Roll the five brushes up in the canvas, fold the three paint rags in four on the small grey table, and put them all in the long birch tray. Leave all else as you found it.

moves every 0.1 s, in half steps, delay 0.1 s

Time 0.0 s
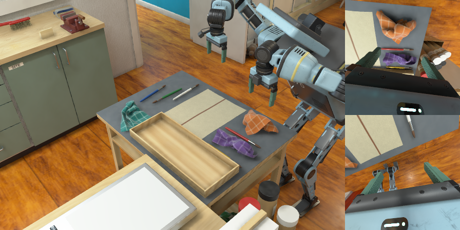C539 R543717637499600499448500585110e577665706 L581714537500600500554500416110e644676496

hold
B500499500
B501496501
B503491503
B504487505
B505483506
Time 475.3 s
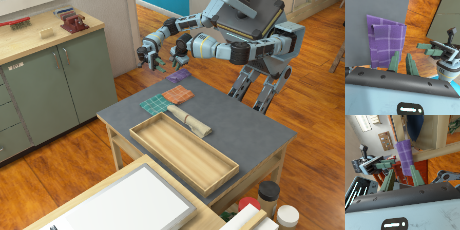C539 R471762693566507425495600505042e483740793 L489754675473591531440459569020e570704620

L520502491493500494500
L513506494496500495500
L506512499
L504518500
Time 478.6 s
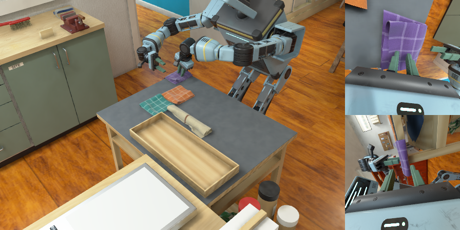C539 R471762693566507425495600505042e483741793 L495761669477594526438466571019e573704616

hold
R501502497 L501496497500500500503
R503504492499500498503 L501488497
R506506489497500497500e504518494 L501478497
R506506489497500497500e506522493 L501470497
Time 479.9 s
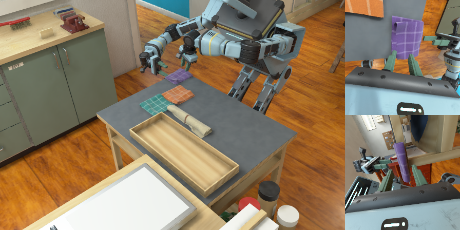C539 R475765686566500425499600500050e485749789 L503746662479594526449467579032e580698611

R517500479499500498500e505516491 L545474454494526502500
R517502479e505516491 L547474453493528503505
R517500479497500499500e505516491 L547474453493528503500
R517500479e505516491 L547478453493528503503
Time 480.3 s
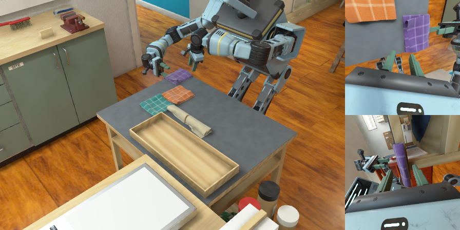C539 R479765682566499425501600499053e486753787 L513740652481595525467470590037e589696603

R516500482499500498500e507518491 L545480454493528503500
R514500483499500498500e507516491 L545480454494526502500
R513500485e507516491 L548484455494524502500
R510500489497500499493e506514493 L550488454494526502500
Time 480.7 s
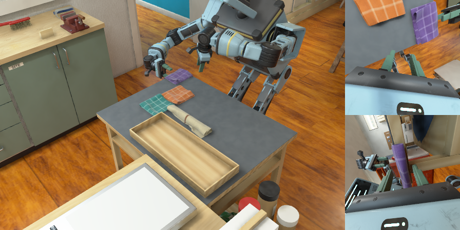C539 R483765678566498425502600498053e487756785 L524736642484596524487474596040e599695596

R506498493500500500500e505510496 L553488455493526505500
R501496497503500501494e502506499 L554488454493526505503
R500492500503500503500e501502502 L557488451493528503500
R498492501503500503494e501500502 L559490450494528502500
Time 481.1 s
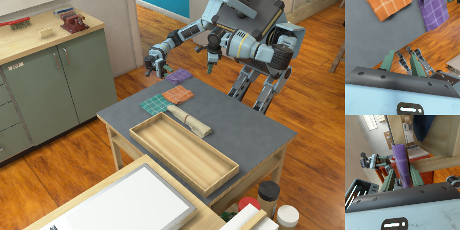C539 R484764677566498425501600499040e488759784 L535733633485596522507479597043e611696591

R498492501503500503500e503500501 L561490449493528503500
R500494500503500503495e503502501 L561492449493528503500
R500494500503500503500 L561490449493528503500
R500494500503500503494 L564490451493528503503
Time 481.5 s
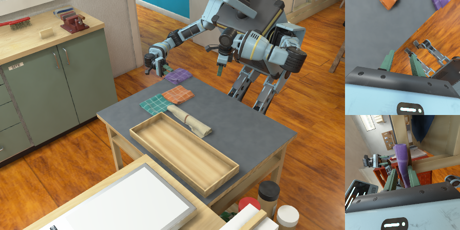C539 R483762677566502425499600502029e488759784 L551731621487597520530485594043e628698586

R500494500504500505500 L562490451494528502500
R502496499504500505495 L560490452494528502500
R500498500503500503500 L558492453493528503500e562506497
R500498500503500501500 L556492454493526503500e559502500
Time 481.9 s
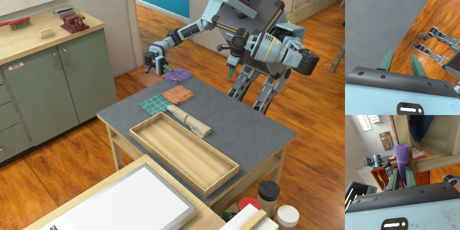C539 R484761677566506425496600504018e487757785 L562729612488598518547490587046e638700585

L553492457494524502500
L551492458494524502500
L549494461494522502503
L544494466494520502500
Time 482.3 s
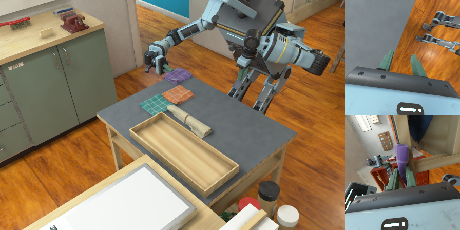C539 R484761677565507425496600505018e487757785 L574727602489598515563495577046e650702585

L538494468494518502500
L535496470496516502500
L531496476496514502500
L524496481498512501500
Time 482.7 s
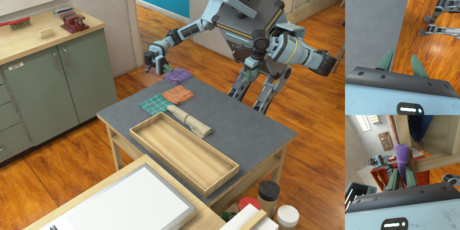C539 R483761677565507425496600505018e487757785 L583726596489598514573499569049e658704586

L513498490498506501500
hold
L500500500500500500500
hold
R500500500500500500497
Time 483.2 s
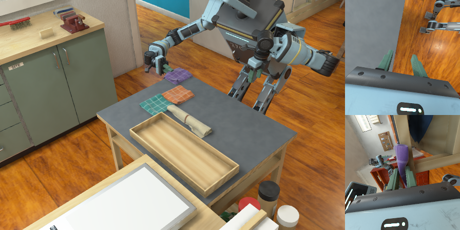C539 R483761677565507425496600505018e487757785 L585726594489598513575500566049e661704587

R500502500
R500504500500500500497
R500504500
hold
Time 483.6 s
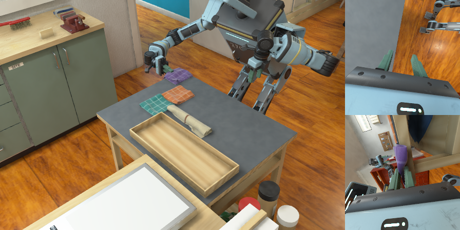C539 R484762677565507425496600505012e487757785 L585726594489598513575500566049e661704587

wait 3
R500500500500500500497
hold
R500500500500500500497
hold
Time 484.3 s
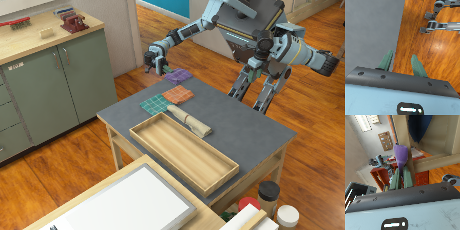C539 R484762677565507425496600505008e487757785 L585726594489598513575500566049e661704587

hold
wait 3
R500496500504500505500
R502492499510500509500
R501486497514500511500
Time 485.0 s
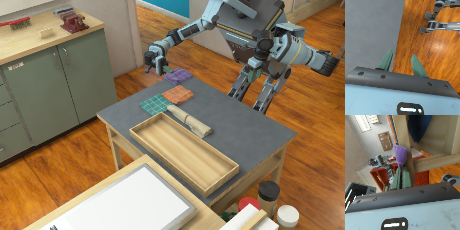C539 R484762677565508425494600506004e487756785 L585726594489598513575500566049e661704587

R502486499515500513500
R502484499517500514500
R503482497520500515500
R501480497518500516500
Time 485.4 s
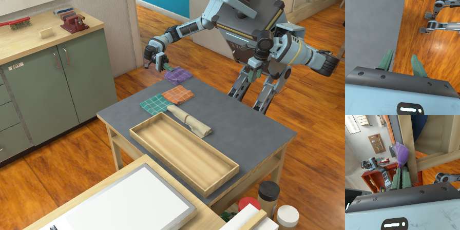C539 R484758676563525427483597519004e483749786 L585726594489598513575500566049e661704587

R501480497518500516500
R505480496519500514500
R506476493517500514500
R506476493518498516500
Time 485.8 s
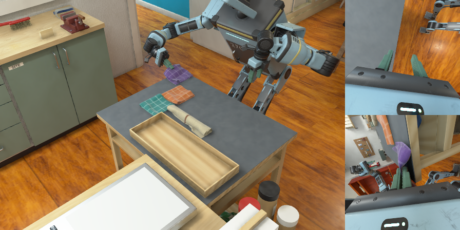C539 R485754676560540431474592530004e481744784 L585726594489598513575500566049e661704587

R505474491518498516500
R507474491520500515500
R509474490520500515500
R509474490518500516500
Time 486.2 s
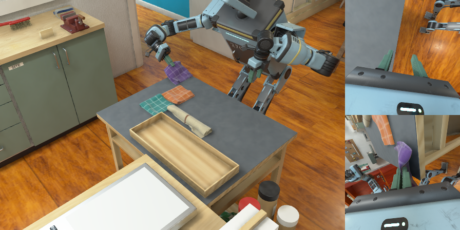C539 R486749674554556438463583542004e478738780 L585726594489598513575500566049e661704587

R506474489518500516500e485462471
R506474489520500515500e486462469
R507474491517500514500
R506474489516508511500
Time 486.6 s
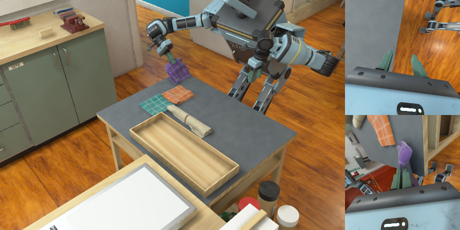C539 R487743671547570446454571553004e475730773 L585726594489598513575500566049e661705587

R502476488512516508500
R502474488509518505500
R502474488509518505500
R502476488509518505500
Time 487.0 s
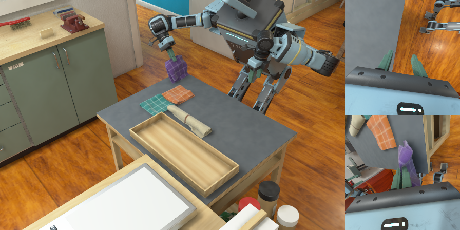C539 R488737669537578449455563564004e473725768 L585726594489598513575500566049e661704587

R501476487509518505500
R501476487511518504500
R499476487511520504500
R499478487509520507500
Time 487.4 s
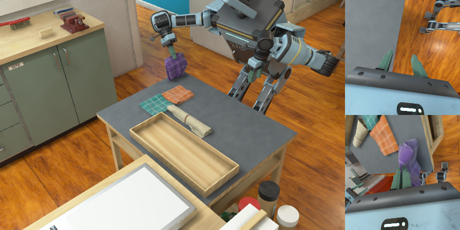C539 R489732666527583451462556574004e473720764 L585726594489598513575500566049e661704587

R500478489509518507500
R500480489509518505500
R497482488509520505500
R495486485506524504500
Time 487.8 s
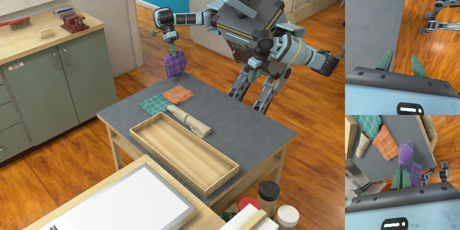C539 R488727664515587454473549583004e473713757 L585726594489598513575500566049e661704587

R493488479503526501500
R490488478500526500500
R490488476500528500500
R487490475500532500500e503482481
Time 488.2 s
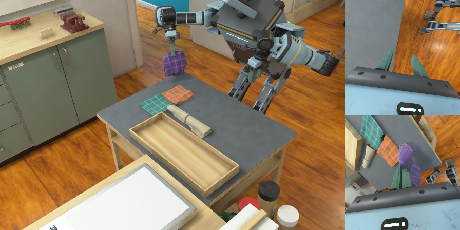C539 R487724659505588453489547588004e473710753 L585726594489598513575500566049e661704587

R486490473500532500500e504478479 Le503496501
R484490474500532500500
R484490474500530500500
R484492474500530500500
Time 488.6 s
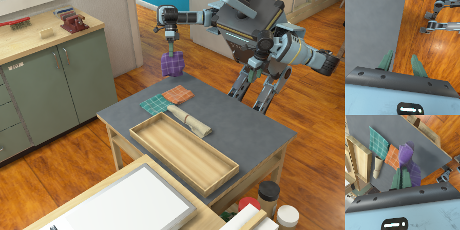C539 R484722654496588453508547588004e474707749 L585726594489598513575500566049e661704587

R485490476500530500500
R486492478500528500500
R486492478500526500500
R487492480501522502500
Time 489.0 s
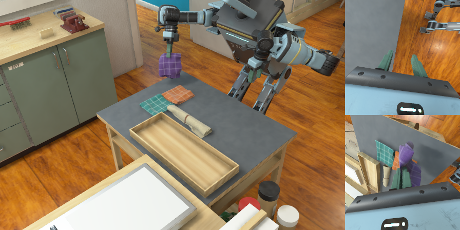C539 R481720649486589456527547584004e476704743 L585726594489598513575500566049e661704587

R488494483501520502500
R492496486498518501500
R493496490498514501500
hold
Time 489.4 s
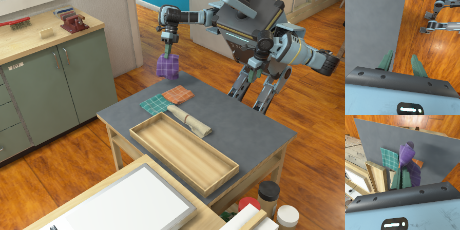C539 R479719645479588458540547579004e477702738 L585726594489598513575500566049e661704587

R499498498500502500500
hold
hold
hold
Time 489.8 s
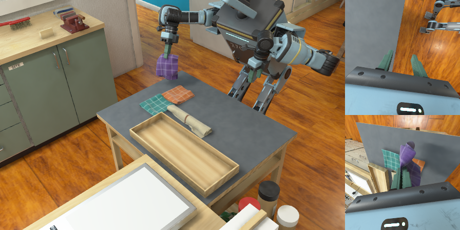C539 R478719644477588459543547577004e478701737 L585726594489598513575500566049e661704587

hold
hold
hold
hold
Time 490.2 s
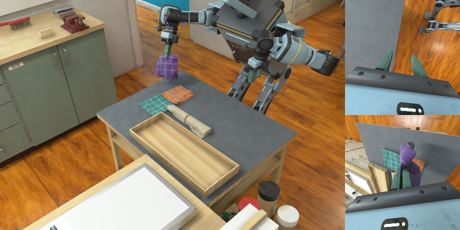C539 R478719644477588459542547577004e478701737 L585726594489598513575500566049e661704587

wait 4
B501501500
B504505500
B508510500
B511515500
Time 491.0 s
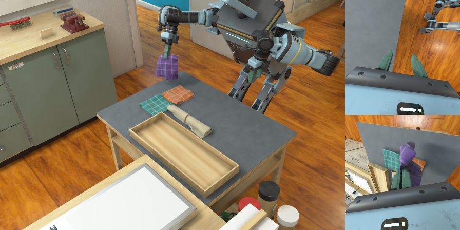C539 R478718643477588459542547577004e478701736 L585726593489599513575500566049e661704586

R500502496 B515520500
B518524500
B521527500
B523530500
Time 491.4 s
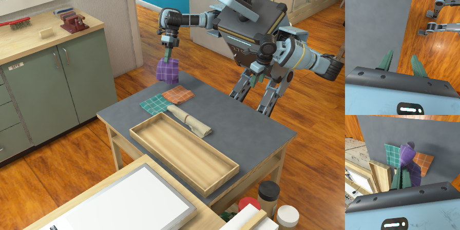C539 R479719629477588459542547577004e479701722 L586726579489599513575500566049e662704572

B525533500
B527535500
B527536500
B528537500
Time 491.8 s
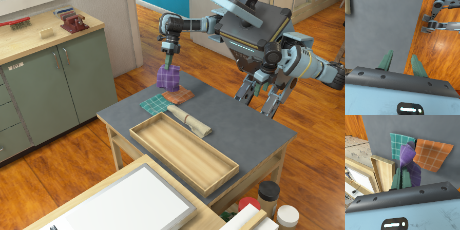C539 R480719613477588459542547577004e480701708 L587726563489598513575500566049e663704558

B528537500
B528537501
B527536501
B525533500
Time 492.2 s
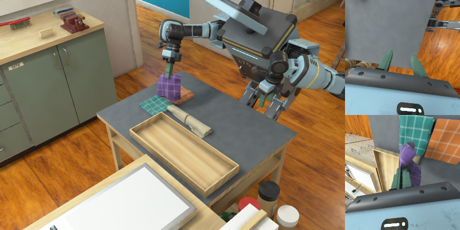C539 R482719590477588459542547577004e481701683 L589726540489598513575500566049e665704533

B523530500
B521527500
B518524500
B515520500
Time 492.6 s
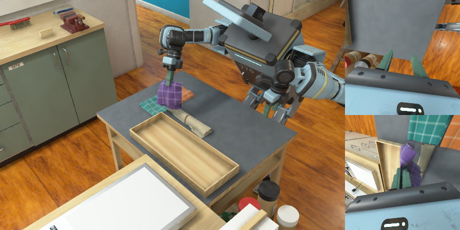C539 R483719575477588459542547577004e482701667 L590726525489598513575500566049e666704518

B511515500
B508510500
B504505500
hold
